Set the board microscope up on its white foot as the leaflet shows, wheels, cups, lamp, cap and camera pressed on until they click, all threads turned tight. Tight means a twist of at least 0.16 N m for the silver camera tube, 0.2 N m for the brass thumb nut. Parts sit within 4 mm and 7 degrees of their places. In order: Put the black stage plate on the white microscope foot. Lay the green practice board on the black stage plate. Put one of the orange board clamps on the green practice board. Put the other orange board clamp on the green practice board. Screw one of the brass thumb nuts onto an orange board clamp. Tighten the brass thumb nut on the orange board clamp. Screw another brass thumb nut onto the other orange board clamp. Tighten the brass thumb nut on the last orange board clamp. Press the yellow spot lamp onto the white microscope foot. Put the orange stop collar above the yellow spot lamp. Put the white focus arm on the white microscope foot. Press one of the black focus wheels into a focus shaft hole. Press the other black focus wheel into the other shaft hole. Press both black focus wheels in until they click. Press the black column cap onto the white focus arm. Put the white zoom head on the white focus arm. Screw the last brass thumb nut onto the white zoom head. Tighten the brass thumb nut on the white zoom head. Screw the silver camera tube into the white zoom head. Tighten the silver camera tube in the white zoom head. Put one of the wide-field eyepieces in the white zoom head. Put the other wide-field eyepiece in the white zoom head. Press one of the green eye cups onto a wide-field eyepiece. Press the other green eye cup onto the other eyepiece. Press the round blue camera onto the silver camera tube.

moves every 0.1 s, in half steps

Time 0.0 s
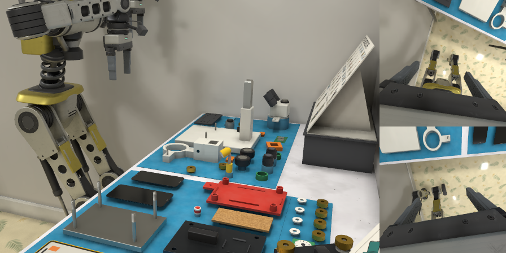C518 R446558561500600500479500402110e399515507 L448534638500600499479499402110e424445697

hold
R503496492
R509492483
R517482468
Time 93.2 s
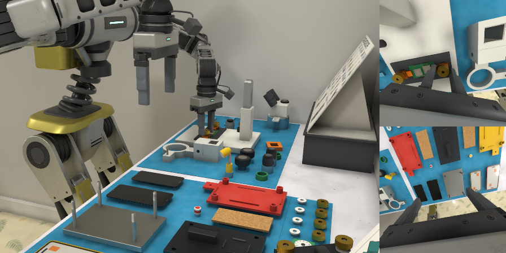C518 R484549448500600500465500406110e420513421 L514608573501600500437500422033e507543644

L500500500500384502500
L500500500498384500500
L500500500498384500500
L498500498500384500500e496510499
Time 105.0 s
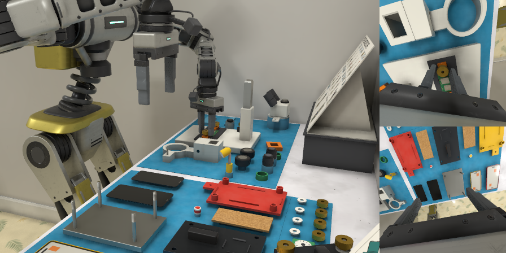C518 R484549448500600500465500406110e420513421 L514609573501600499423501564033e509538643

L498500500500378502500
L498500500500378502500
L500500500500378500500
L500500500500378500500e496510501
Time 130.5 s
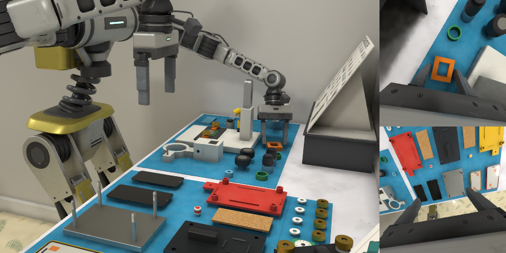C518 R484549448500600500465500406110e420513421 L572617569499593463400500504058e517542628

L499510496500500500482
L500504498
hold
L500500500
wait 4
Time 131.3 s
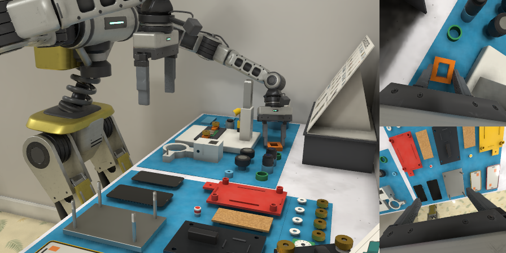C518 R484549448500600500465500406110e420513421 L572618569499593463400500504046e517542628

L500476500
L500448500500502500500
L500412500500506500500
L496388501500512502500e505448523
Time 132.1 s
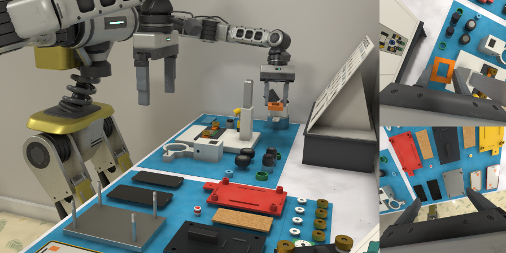C518 R484549448500600500465500406110e420513421 L570579569493593463402500519046e518526634

L475378506500518500500e498454512
L460398510500518500500e493466517
L439428517500514500500e480480535
L422458521500512502500e468488550
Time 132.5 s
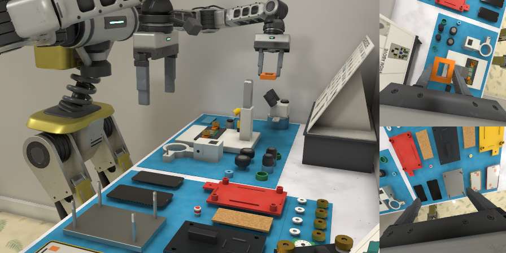C518 R484549448500600500465500406110e420513421 L562557571489593464405501531046e516519639

L424484521500508502500
L439500515
L462522508
L483532504
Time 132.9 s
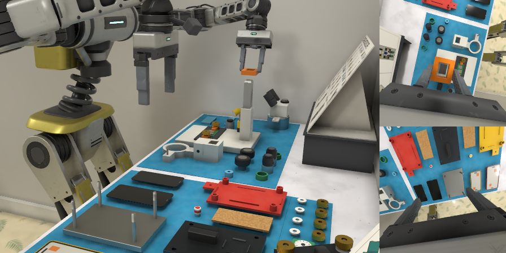C518 R484549448500600500465500406110e420513421 L549556574488593465406500534046e510519648

L496526501
hold
hold
hold
L502502498
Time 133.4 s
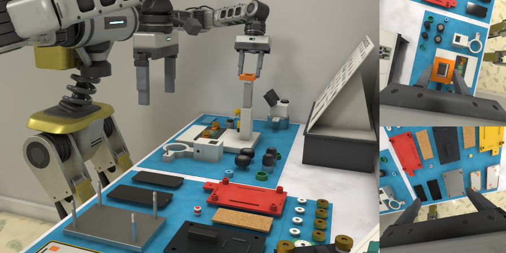C518 R484549448500600500465500406110e420513421 L548560575487593465406500534046e509520648

L502504498
L502506500
L502508500
L500510500
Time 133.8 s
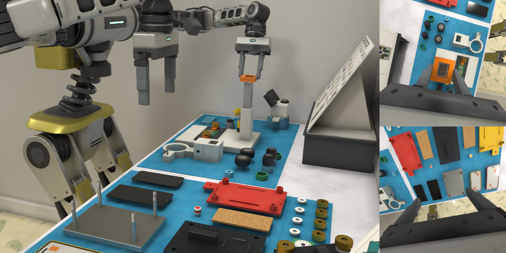C518 R484549448500600500465500406110e420513421 L549561574487593465406500534046e509520648

L500510500
L500510500
L500510500
L500508500
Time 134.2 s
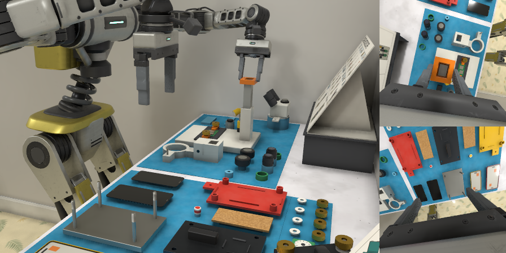C518 R484549448500600500465500406110e420513421 L549564574487593465406500534046e509521648

hold
hold
hold
L500522500
L500546500
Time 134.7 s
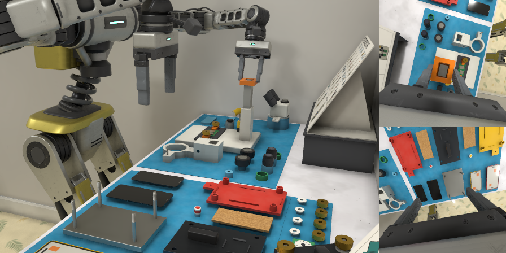C518 R484549448500600500465500406110e420513421 L549565574487593465406500534046e509521648

L500564500
L500568500
L500562500
L500552500
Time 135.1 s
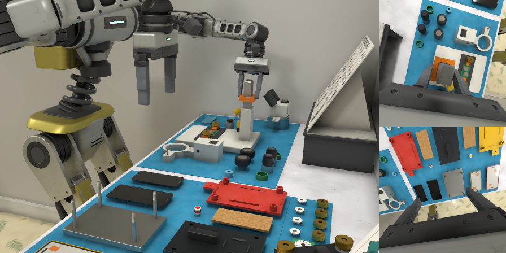C518 R484549448500600500465500406110e420513421 L549579575487593465406500534046e509525648

L500534500e503504496
L500520500
L500508500
hold
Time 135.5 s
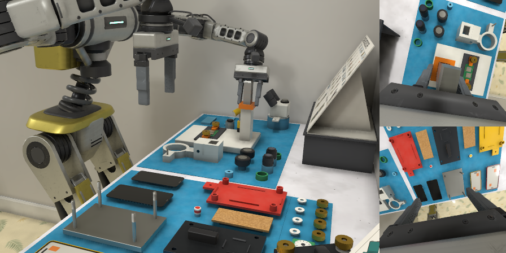C518 R484549448500600500465500406110e420513421 L549584574487593465406500534046e509526648

hold
L500502500500500500511
hold
hold
hold
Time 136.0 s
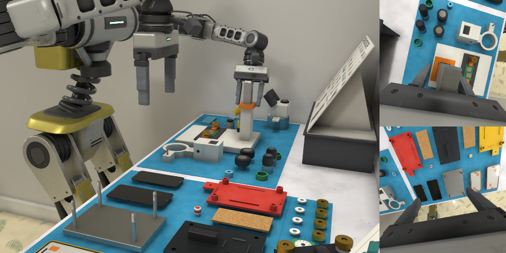C518 R484549448500600500465500406110e420513421 L549584574487593465406500534057e509526648

L502490502
L504472511
L504446513502496498500
L501422506504488499500
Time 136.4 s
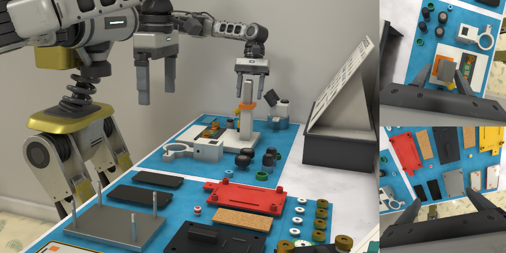C518 R484549448500600500465500406110e420513421 L549576576489593465405500532057e508524649

L497418491506476499510
L494432473508464499500
L489462454512452498500
L485496437514444498500
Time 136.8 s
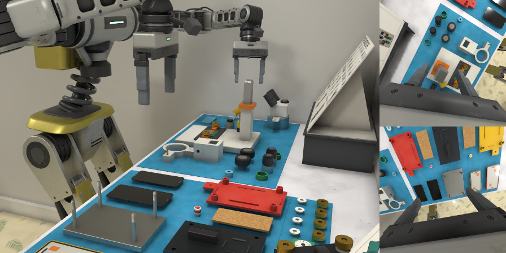C518 R484549448500600500465500406110e420513421 L548564571498595469400500509067e510520647

L480528430514438500500e535496455
L474550431516434502500
L462560442516430504500
L449568452515426508500
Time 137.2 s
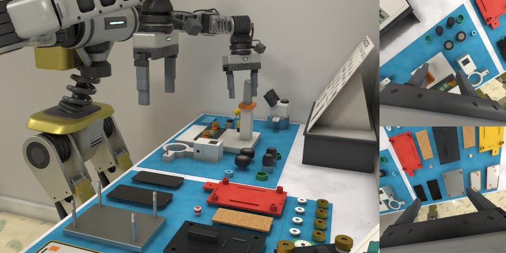C518 R484549448500600500465500406110e420513421 L541575556509598484410501457067e518521636

L437570464515424510500
L425570477514422512500
L413566485512424512500
L405560486508430513500
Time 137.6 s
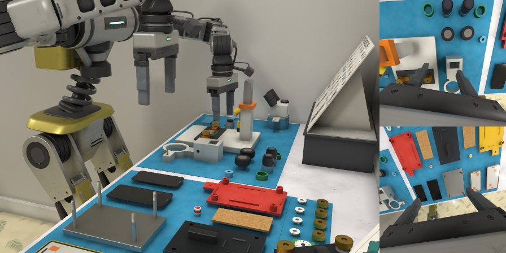C518 R484549448500600500465500406110e420513421 L524590551505600498446501416067e522529625

L412554483506446511500
L427546477503466507500
L449542478501484504500e502524470
L474538488
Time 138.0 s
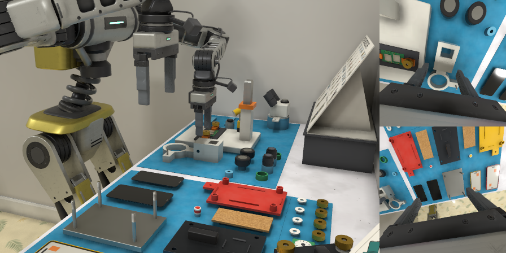C518 R484549448500600500465500406110e420513421 L510599546500600500465501406067e523536617

L493528495
L500514500
hold
hold
hold
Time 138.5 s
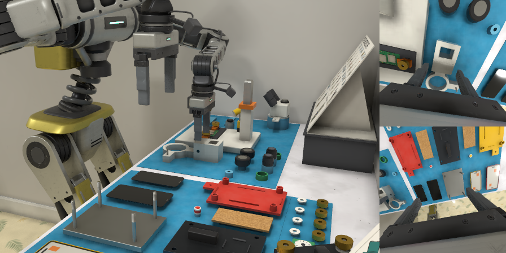C518 R484549448500600500465500406110e420513421 L510602546500600500465500406067e522538616

L500508500
L500518498
L500528498
L500530500
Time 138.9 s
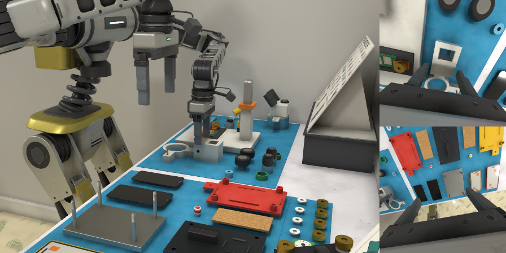C518 R484549448500600500465500406110e420513421 L510606546500600500465500406067e522540616

L500528500
L500524500498500502500
L500516500
L500510500500500500479
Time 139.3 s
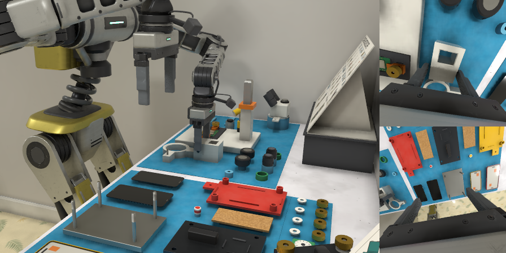C518 R484549448500600500465500406110e420513421 L510611546499600500465499406067e521542616

hold
L500500500
hold
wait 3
L500476500
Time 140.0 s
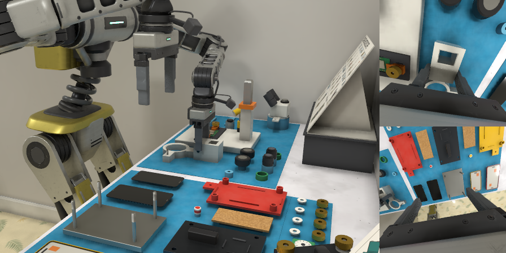C518 R484549448500600500465500406110e420513421 L510611546500600500465500406056e521542616

L500448500
L504410503
L505380507e514440512
L510364512e513430518
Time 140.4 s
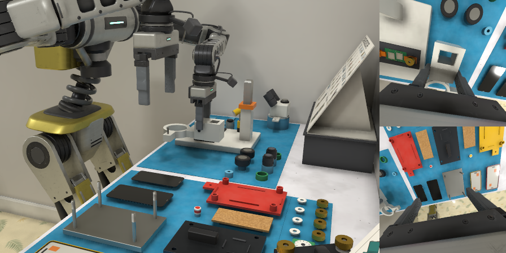C518 R484549448500600500465500406110e420513421 L511591547500600500465500406056e523535618

L518362517500500498500e509430522
L530368529e501434535
L540376542e493438547
Re500500500 L558392561e483446562
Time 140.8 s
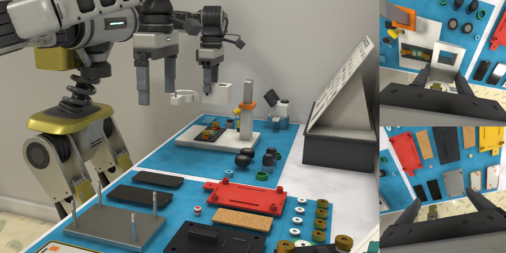C518 R484549448500600500465500406110e420514421 L518565555500600500465500406056e523521624

L570406575
L577418582498498498500
L574434584
L566458573
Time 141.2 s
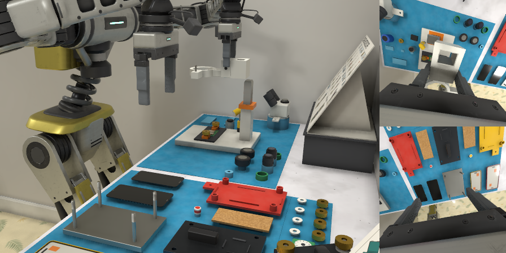C518 R484549448500600500465500406110e420513421 L533549572501600499465500406056e517514638

L554486557
L533512533
L516526517
L503520505
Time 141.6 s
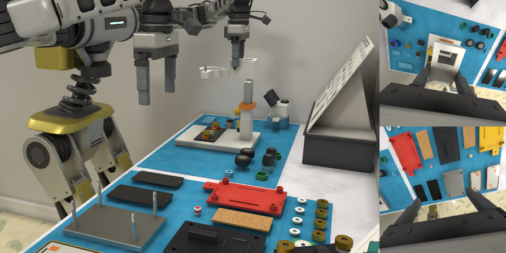C518 R484549448500600500465500406110e420513421 L539552578501600499466500406056e513515643

hold
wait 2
L500498498
L500502498
L500504498
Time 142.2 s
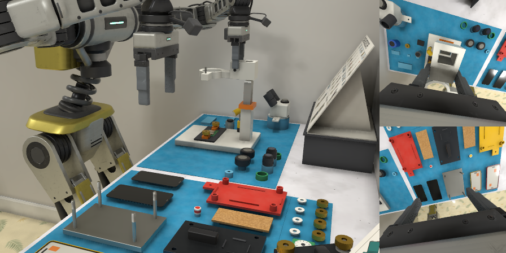C518 R484549448500600500465500406110e420513421 L539553578502600499466500406056e513516643

L500506498
L500508500
L498508500
L498508500
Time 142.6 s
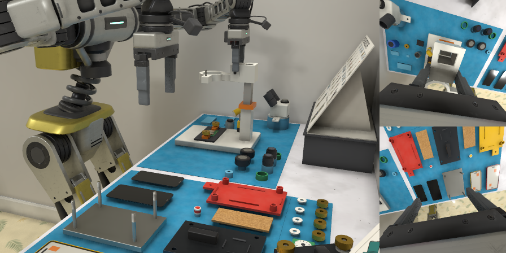C518 R484549448500600500465500406110e420513421 L540555578502600499466500406056e513517644

L500508500
L500506500
hold
hold
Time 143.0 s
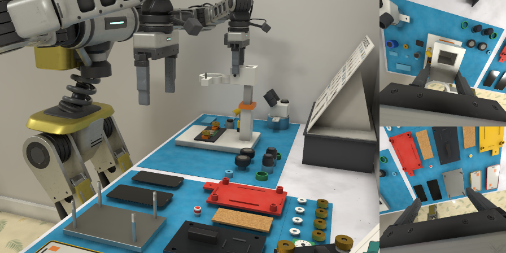C518 R484549448500600500465500406110e420513421 L540557578502600499466500406056e513517644

hold
L498514500
L500532500
L500548500
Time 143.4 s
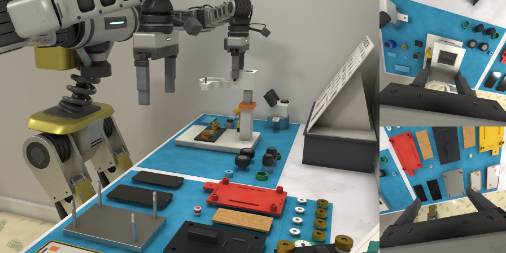C518 R484549448500600500465500406110e420513421 L540562578502600499466500406056e513519644

L500554500
L500550500e498508502
L500550500
L500532500500500500500
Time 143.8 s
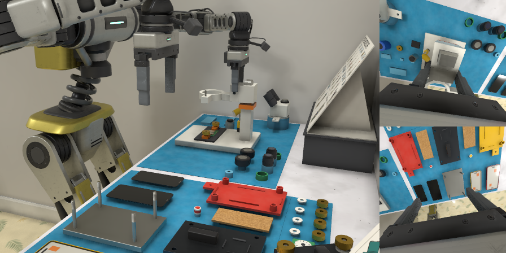C518 R484549448500600500465500406110e420513421 L540572578501600500465500406056e512521645

L498514500
hold
hold
L500496500
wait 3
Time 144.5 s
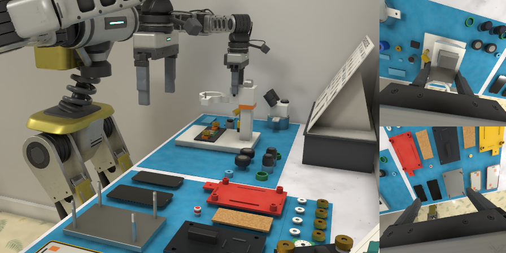C518 R484549448500600500465500406110e420513421 L540574578501600499465500406056e512522645

L500500500500500500510
hold
hold
hold
L500500500
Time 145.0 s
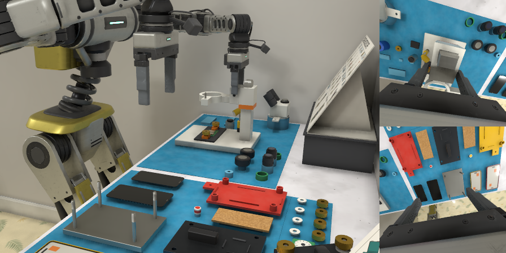C518 R484549448500600500465500406110e420513421 L540574578501600499465500406066e512522645

L498484500
L498464500
L499440494500498498500
L498424484499496496488
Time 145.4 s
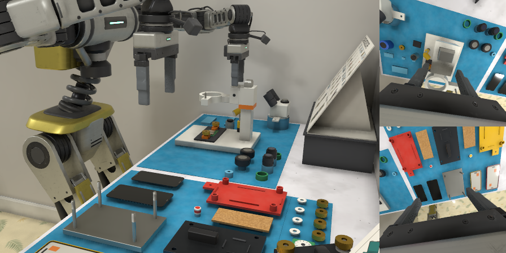C518 R484549448500600500465500406110e420513421 L540564577502600499466500406066e513520644

L498434461497490493500
L497460439496482489500
L497492413497472479500
L494518394496464473500e543498417
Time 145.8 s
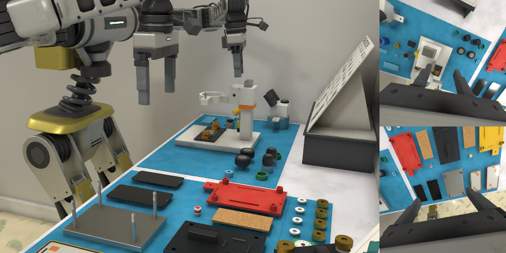C518 R484549448500600500465500406110e420513421 L539558562514599498481501402054e518517635

L493538386495458469500
L495550388497456465500
L496574406499456465500
L498596431501454466500
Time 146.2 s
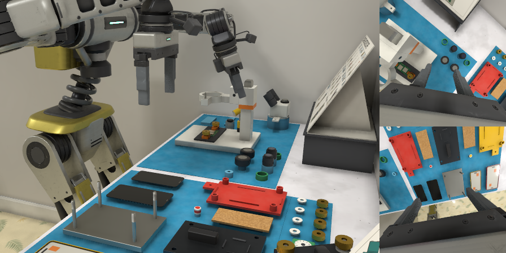C518 R484549448500600500465500406110e420513421 L538571541537593505513501401054e526521612

L502614458505456466500
L505622479507458467500e492562416
L507620491508468475500
L510612500504478484500
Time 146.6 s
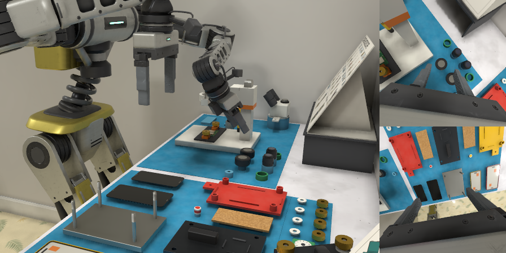C518 R484549448500600500465500406110e420513421 L539592536551584521537500407054e525533594

L513588506
L515558508500498498500
L513528506
hold
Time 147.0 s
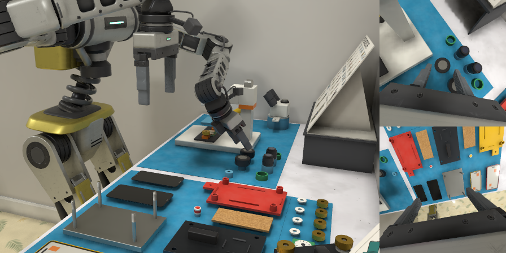C518 R484549448500600500465500406110e420513421 L542606537553582524542500409054e523541592

hold
hold
L504506503
L509514505
L513522508
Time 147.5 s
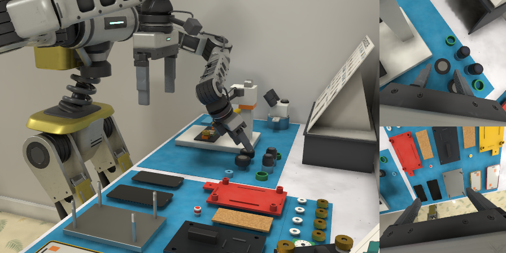C518 R484549448500600500465500406110e420513421 L543607537552582523541500409054e523541593

L515526508502500502500
L513524506e498504498
L511520506
L508512503
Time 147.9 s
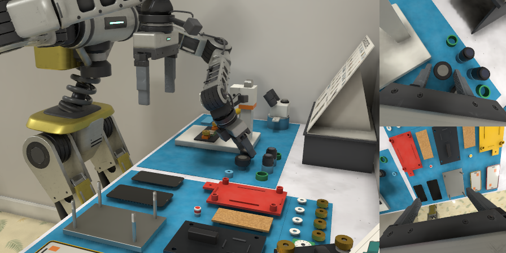C518 R484549448500600500465500406110e420513421 L546612539552582524541501409054e523542593

L504508503500500500483
hold
L502500500
hold
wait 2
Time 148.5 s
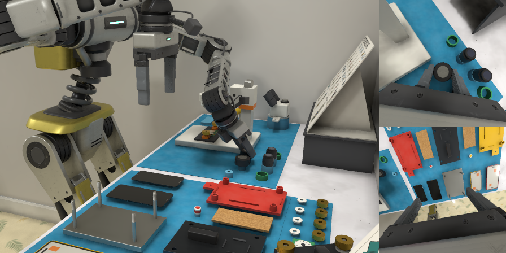C518 R484549448500600500465500406110e420513421 L546613539552582524541501409042e522543593

L500500500
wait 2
L500478500
L500452500
L500420502497496504500e515456519
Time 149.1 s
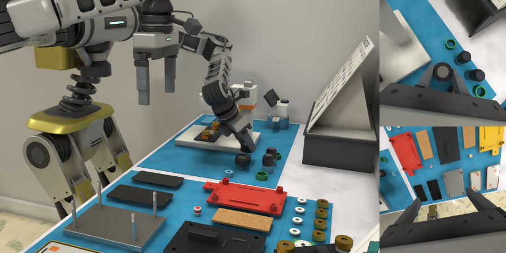C518 R484549448500600500465500406110e420513421 L546607539551582524542501409042e523541594

L497400508494492511500e517448525
L496384514486486524500e515442545
L492378523480480537500
L492378537473472546500
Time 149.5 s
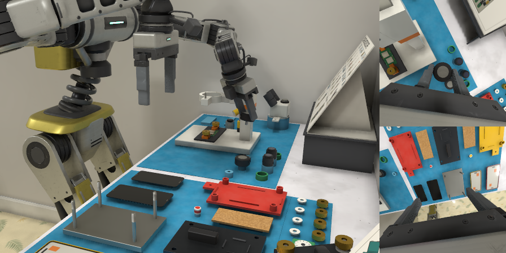C518 R484549448500600500465500406110e420513421 L545582543531593518552499415042e526529603

L491386549466468552500
L494400570460468553500
L497414589456468552500
L499428603454468550500e452490628
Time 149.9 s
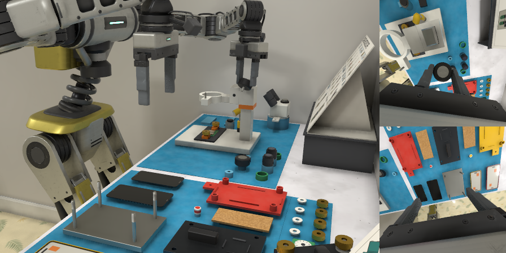C518 R484549448500600500465500406110e420513421 L544563556497600496569499427042e523525625

L502438607451468545500e436494628
L504448610449468543500e426496618
L504458610448468539500
L505480600451470533500
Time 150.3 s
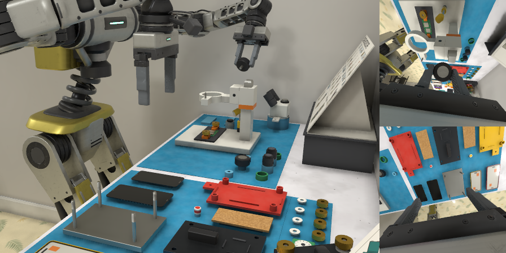C518 R484549448500600500465500406110e420513421 L544551582473583451586498449042e507523650

L507510586453474527500
L507554564458478522500
L504586543463480517500
L499602520474486510500
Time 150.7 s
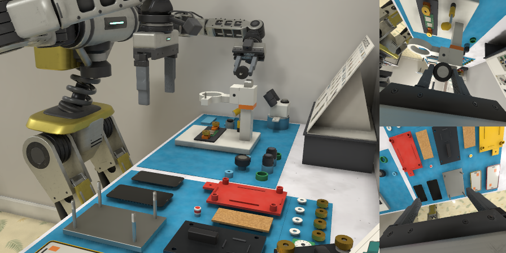C518 R484549448500600500465500406110e420513421 L545561594471563427593499462042e495525661

L496598501487492506500
L492568483
L489534476500500500500
L492510483
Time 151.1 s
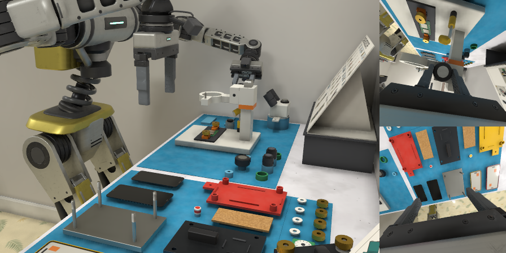C518 R484549448500600500465500406110e420513421 L544576591472557423594499465042e494528660

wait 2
L500500500
hold
L500500498
L499500496498500500500
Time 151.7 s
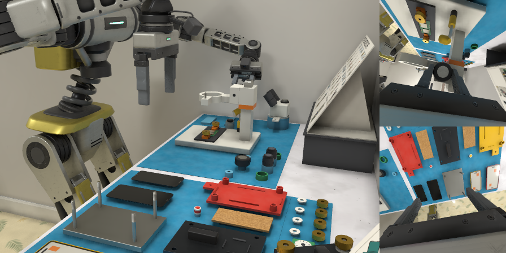C518 R484549448500600500465500406110e420513421 L544576591472557423594499465042e494528660

L497500491
L495500491
L496500489
L496500489
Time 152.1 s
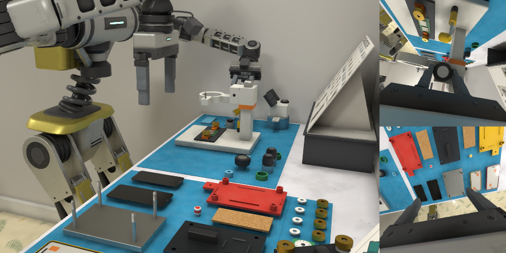C518 R484549448500600500465500406110e420513421 L543576589473557422594498465042e494528660

L496500489
L496500489
hold
hold
hold
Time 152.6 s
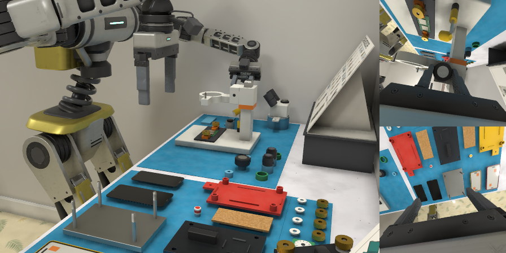C518 R484549448500600500465500406110e420513421 L543576587473557423594498466042e494529660

L499500496500500502512
hold
hold
L500500502
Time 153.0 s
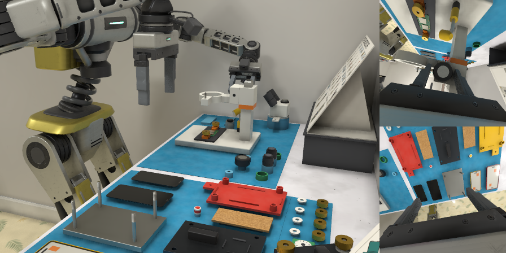C518 R484549448500600500465500406110e420513421 L542576587472557423594499465054e495529660

L502494510
L508484526
L513466532500500498500
L510448528502502498500
